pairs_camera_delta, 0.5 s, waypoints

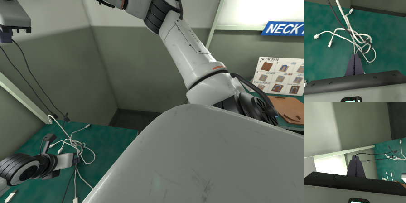R -436 -189 296, -75 24 61, 47 85 25, 2. L -375 290 498, -8 44 89, 97 -15 17, 2. Base. Head -59 42. Camera 566, 0 -74 -67

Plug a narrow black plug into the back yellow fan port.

R: position x=-1 y=-20 z=-20 rotation rx=+1.2 ry=-2.5 rz=+2.8 grip=-2 | L: position x=+0 y=+0 z=+0 grip=-2 | base forward=+0 left=+0 turn_left=+0.0 | head pan=+0.1 tilt=+0.0
